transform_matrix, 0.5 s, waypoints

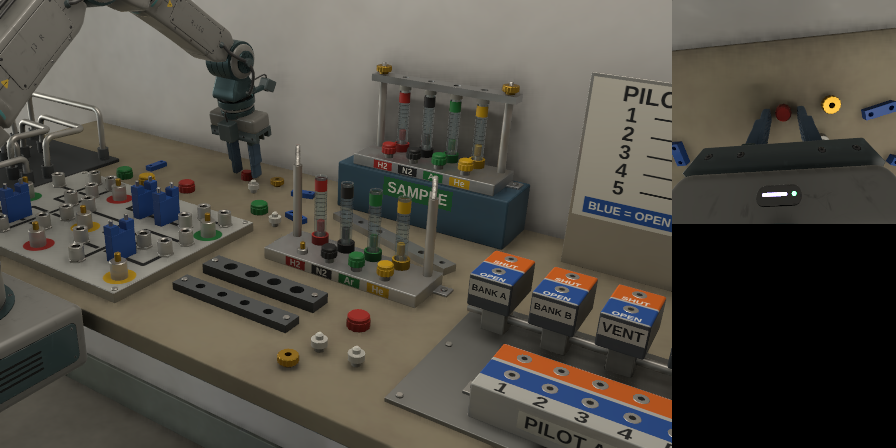R 713 51 874, 17 0 -98, 0 -100 0, 37. Base. Camera -357 -849 1369, 77 49 -40, 55 -83 3
matrix: 0.985 0.003 0.173 0.713 0.003 -1.000 -0.001 0.051 0.173 0.002 -0.985 0.874; gripper: 0.037
base: 0.000 0.000 0.000

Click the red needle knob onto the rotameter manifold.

matrix: 0.985 0.003 0.174 0.713 0.003 -1.000 -0.001 0.051 0.174 0.002 -0.985 0.874; gripper: 0.000
